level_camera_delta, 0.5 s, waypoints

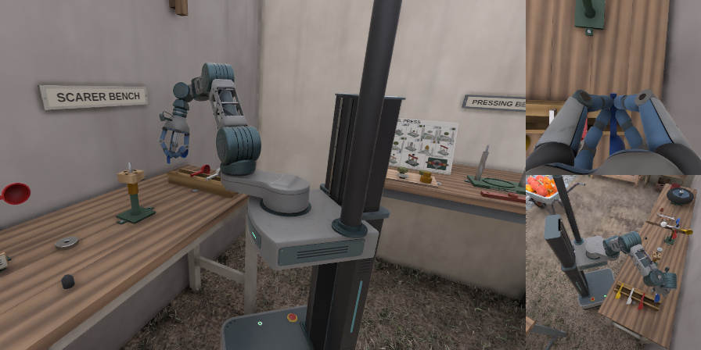R -375 292 1068, -18 95 -27, -40 18 90, 13, tips 0 -14 156, 14 0 156, 0 18 157, -17 0 157. Base. Camera 444, 1 33 94, 100 -4 0

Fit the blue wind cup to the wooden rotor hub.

R471442316496483499487t500511494i482500489m500479489r521500487 B500500500
